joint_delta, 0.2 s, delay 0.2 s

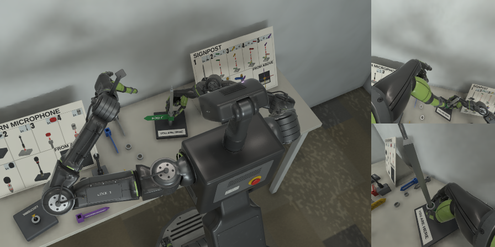R joints 40 35 -55 96 -97 45 -160, 454 -5 99, -34 62 -70, 87 50 1, 11, tips 16 29 124, 15 65 126, 7 45 65, -10 42 58, -22 41 53. L joints 98 81 -49 133 92 -76 100, 382 220 494, 31 -70 -64, -91 -41 0, 65, tips 15 7 124, 15 -103 125, 6 -43 75, -10 -40 66, -22 -39 59. Torso joints 458. Base. Camera -487 474 1590, 48 -28 -83, -44 -90 5

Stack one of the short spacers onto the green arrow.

R502502502500503503500510t500492500i500509500m500499502r500499503l500499503 L407637452497634686247471t500479501i500521501m500500501r500500500l500500499 B500500500
